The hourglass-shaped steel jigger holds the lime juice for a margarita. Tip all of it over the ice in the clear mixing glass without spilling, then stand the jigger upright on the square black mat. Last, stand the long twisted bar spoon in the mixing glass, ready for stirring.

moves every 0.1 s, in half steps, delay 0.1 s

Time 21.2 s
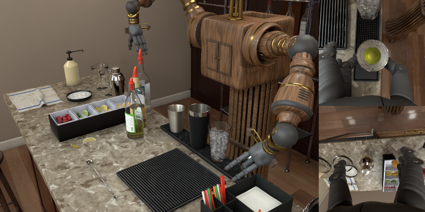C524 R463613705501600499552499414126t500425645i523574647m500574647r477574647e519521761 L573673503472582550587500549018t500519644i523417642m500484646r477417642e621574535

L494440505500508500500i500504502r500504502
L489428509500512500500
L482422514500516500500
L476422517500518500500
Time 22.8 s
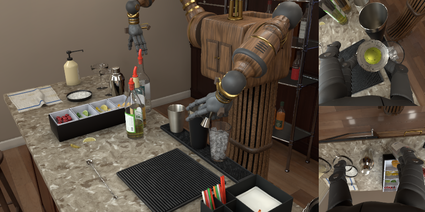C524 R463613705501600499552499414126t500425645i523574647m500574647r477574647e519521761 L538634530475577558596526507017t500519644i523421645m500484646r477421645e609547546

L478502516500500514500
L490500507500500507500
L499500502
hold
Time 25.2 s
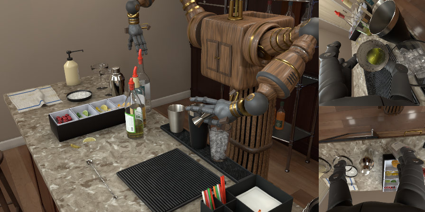C524 R463613705501600499552499414126t500425645i523574647m500574647r477574647e519521761 L535637533434545560561579507017t500519644i523421645m500484646r477421645e631561539

L502490501501500523500
L502490501501500523500
L504492501501500523500
L504492501502500521500
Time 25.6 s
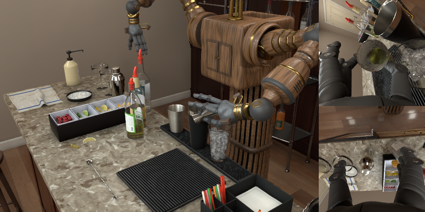C524 R463613705501600499552499414126t500425645i523574647m500574647r477574647e519521761 L536634533427532560546589508017t500519644i523421645m500484646r477421645e635566538

L503490500500500520500
L503490500499500522500
L504492501501500523500
L504492501502500521500
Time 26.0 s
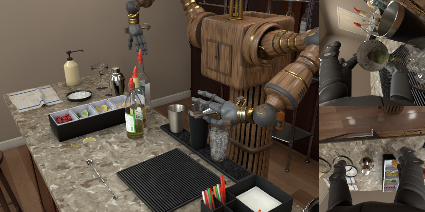C524 R463613705501600499552499414126t500425645i523574647m500574647r477574647e519521761 L536632533423520560530595508017t500519644i523421645m500484646r477421645e637569538

L504492501502500521500
L504492501501500523500
L506492499500500524500
L507490500501500526500
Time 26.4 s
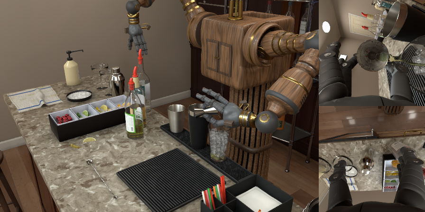C524 R463613705501600499552499414126t500425645i523574647m500574647r477574647e519521761 L537630533420505560513599509017t500519644i523421645m500484646r477421645e636571537

L507490500502500528500
L507490500502500528500
L507492500502500528500
L506494502501500523500
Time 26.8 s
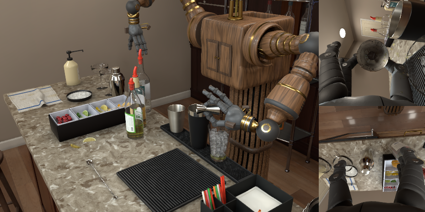C524 R463613705501600499552499414126t500425645i523574647m500574647r477574647e519521761 L539628532421488560492599510017t500519644i523421645m500484646r477421645e631573536

L504496501501500513500
L502496501501500506500
L502498501500500503500
hold
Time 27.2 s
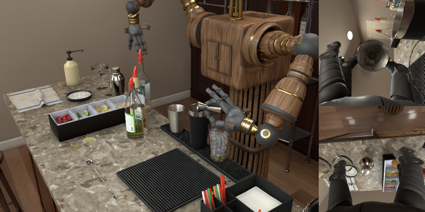C524 R463613705501600499552499414126t500425645i523574647m500574647r477574647e519521761 L539627532423480560483598510017t500519644i523421645m500484646r477421645e626574535

hold
hold
hold
hold
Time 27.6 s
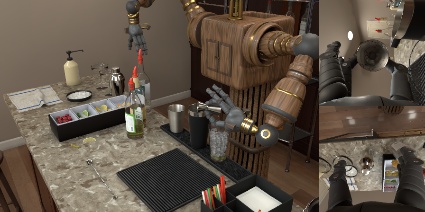C524 R463613705501600499552499414126t500425645i523574647m500574647r477574647e519521761 L539627532423480560483598510017t500519644i523421645m500484646r477421645e626574535

hold
hold
hold
hold
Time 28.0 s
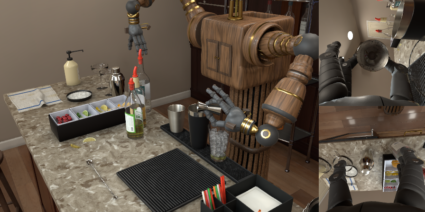C524 R463613705501600499552499414126t500425645i523574647m500574647r477574647e519521761 L540627532423480560483598510017t500519644i523421645m500484646r477421645e626574535

hold
hold
hold
hold
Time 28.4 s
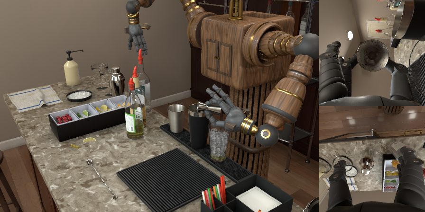C524 R463613705501600499552499414126t500425645i523574647m500574647r477574647e519521761 L539627532423480560483598510017t500519644i523421645m500484646r477421645e626574535

hold
hold
hold
hold
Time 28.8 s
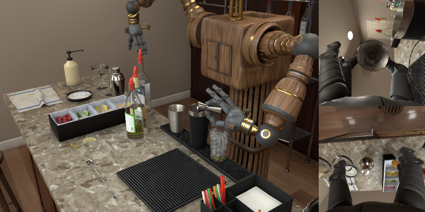C524 R463613705501600499552499414126t500425645i523574647m500574647r477574647e519521761 L540627532423480560483598510017t500519644i523421645m500484646r477421645e626574535

hold
L506494499504496498500
L508492496508492496500
L510488493513486495500
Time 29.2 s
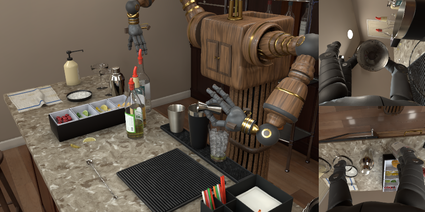C524 R463613705501600499552499414126t500425645i523574647m500574647r477574647e519521761 L540627532421480558484598512017t500519644i523421645m500484646r477421645e628574535

L509486491521480495500
L503486492525476496500
L495490494525476496500
L486492492525476496500
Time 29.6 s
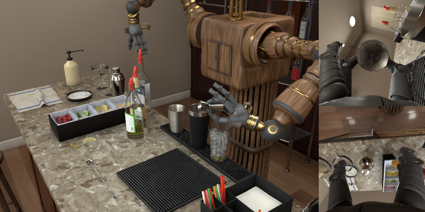C524 R463613705501600499552499414126t500425645i523574647m500574647r477574647e519521761 L541624530412475541484595525017t500519644i523421645m500484646r477421645e646581537

L474494491526474494500
L470496491526476494500
L468496489526476494500e527554517
L467500488526476491500e530584524
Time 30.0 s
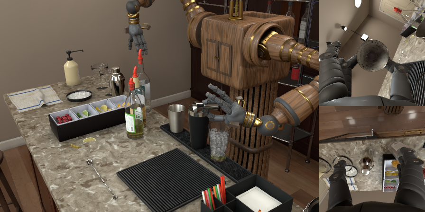C524 R463613705501600499552499414126t500425645i523574647m500574647r477574647e519521761 L535623527406472519482589541017t500519644i523421645m500484646r477421645e659595542

L465500487526478491500e523600526
L462502485526480491500e509598526
L460508481525478489500e495594524
L459512475525478486500
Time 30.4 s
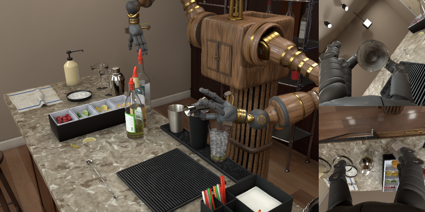C524 R463613705501600499552499414126t500425645i523574647m500574647r477574647e519521761 L527623524403477497479581555017t500519644i523421645m500484646r477421645e664615548

L461514475524480483500
L469516478522484484500
L477516484518490486500
L482516484515492489500
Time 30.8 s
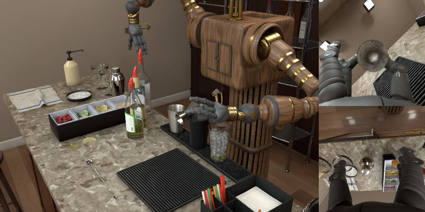C524 R463613705501600499552499414126t500425645i523574647m500574647r477574647e519521761 L519627518402490482480572566017t500519644i523421645m500484646r477421645e659632552

L483518483517490487500
L481524479521486481500
L479530475524486478500
L480534476525490476500
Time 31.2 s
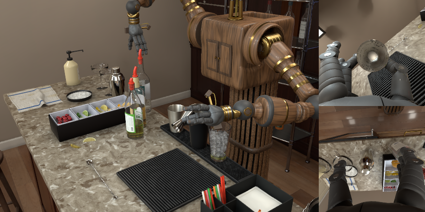C524 R463613705501600499552499414126t500425645i523574647m500574647r477574647e519521761 L515632514404505473483564575017t500519644i523421645m500484646r477421645e653641554

L485538480525490476500
L490540480525490476500
L493540483526492474500
L499540484526494474500
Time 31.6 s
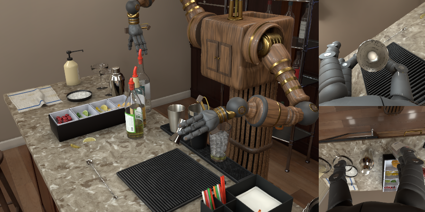C524 R463613705501600499552499414126t500425645i523574647m500574647r477574647e519521761 L511641509409528470487551585017t500519644i523421645m500484646r477421645e643648555

L503540485526494474500
L505540486526494474500
L507538487526496474500
L511536488525496476500
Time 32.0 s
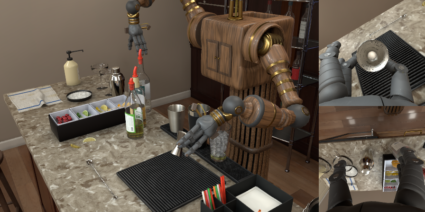C524 R463613705501600499552499414126t500425645i523574647m500574647r477574647e519521761 L512651506418551474492535593017t500519644i523421645m500484646r477421645e634651555

L515534489525496476500
L517530493524496478500
L520528492524496478500
L522526494524498478500
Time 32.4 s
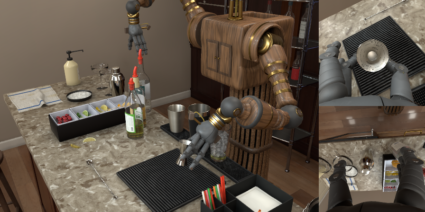C524 R463613705501600499552499414126t500425645i523574647m500574647r477574647e519521761 L516659504429569483494518598017t500519644i523421645m500484646r477421645e626651554

L521524495521498481500
L521526495519498484500
L517530497515498486500
L511538498509498491500
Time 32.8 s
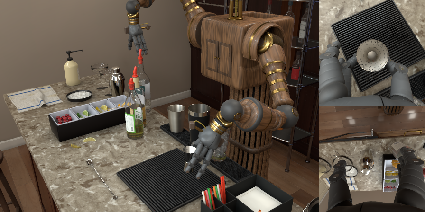C524 R463613705501600499552499414126t500425645i523574647m500574647r477574647e519521761 L520666503440580494494503600017t500519644i523421645m500484646r477421645e621649552

L506542499
L502536501501500498500
L502524501
L502514501
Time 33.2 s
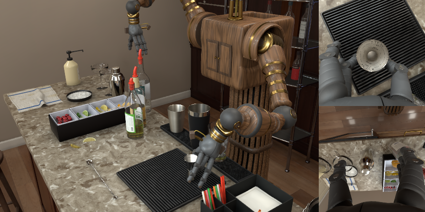C524 R463613705501600499552499414126t500425645i523574647m500574647r477574647e519521761 L521674503442582497493500600017t500519644i523421645m500484646r477421645e620651554

L500506500
L500502500
hold
hold
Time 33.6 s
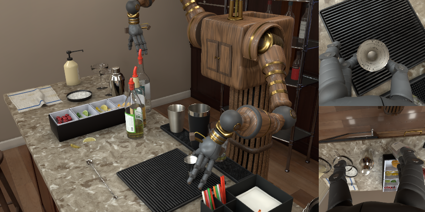C524 R463613705501600499552499414126t500425645i523574647m500574647r477574647e519521761 L521675503442582496493500600017t500519644i523421645m500484646r477421645e620652555

Lt500485494m500527488
Lt500495500i500495497m500512497r500495497
Lt500521507i500487492m500482506r500487492
Lt500547503i500481488m500460506r500481488
